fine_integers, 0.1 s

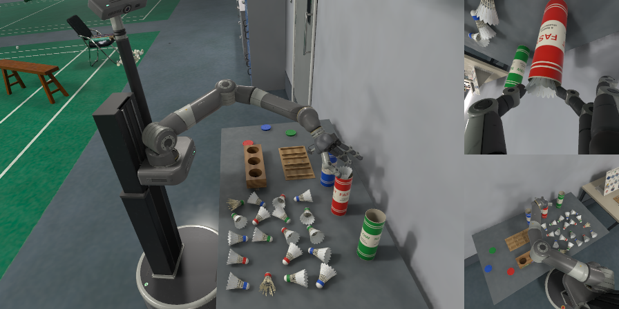R 841 5 251, 54 -54 -64, 62 77 -13, 56, tips 0 -43 176, 30 112 168, 0 36 178, -30 106 171. Base. Camera 580 -1069 1133, -16 79 -59, 99 12 -9
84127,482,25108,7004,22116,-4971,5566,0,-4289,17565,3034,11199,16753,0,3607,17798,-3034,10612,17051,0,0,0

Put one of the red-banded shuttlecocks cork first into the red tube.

84329,713,24892,6998,22155,-4998,4074,0,-3843,17503,3034,11427,16630,0,3037,17719,-3034,10580,17070,20,1,0
